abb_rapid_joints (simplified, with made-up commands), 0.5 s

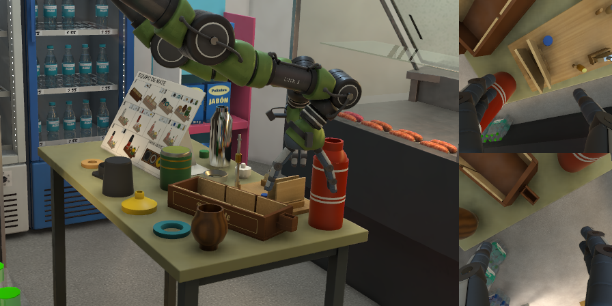R joints -15 50 27 10 -116 16, 630 -57 161, 0 0 -100, 100 0 0, 126, tips 0 -75 146, 12 74 147, -12 74 147. L joints -2 37 49 -31 -85 -90, 682 233 138, -1 -16 -99, 8 98 -16, 115, tips 0 66 146, 12 -66 146, -12 -66 146. Torso joints 768. Base. Camera 250 -1534 666, 14 95 -28, 99 -13 5
T_ROB_R: MoveAbsJ [-14.8,50.3,26.8,10.5,-115.8,16.1], v10, fine, tool0;
T_ROB_R: g_MoveTo 126.1;
T_ROB_R: Set_thumb [0.0,-74.8,145.6];
T_ROB_R: Set_index [11.5,73.6,146.7];
T_ROB_R: Set_middle [-11.5,73.6,146.7];
T_ROB_L: MoveAbsJ [-2.1,37.2,48.8,-30.9,-85.3,-89.8], v10, fine, tool0;
T_ROB_L: g_MoveTo 114.6;
T_ROB_L: Set_thumb [0.0,66.0,145.6];
T_ROB_L: Set_index [11.5,-65.7,146.4];
T_ROB_L: Set_middle [-11.5,-65.7,146.4];
Set_torso [768.0];
Set_base [0.0,0.0,0.0];

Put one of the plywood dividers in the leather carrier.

T_ROB_R: MoveAbsJ [-14.8,50.4,26.8,10.5,-115.7,16.1], v10, fine, tool0;
T_ROB_L: MoveAbsJ [-4.7,31.7,55.9,-33.3,-74.7,-107.6], v60, fine, tool0;
T_ROB_L: g_MoveTo 114.5;
T_ROB_L: Set_thumb [0.0,66.3,145.5];
T_ROB_L: Set_index [11.5,-65.4,146.2];
T_ROB_L: Set_middle [-11.5,-65.4,146.2];
Set_base [0.1,-0.1,0.0];
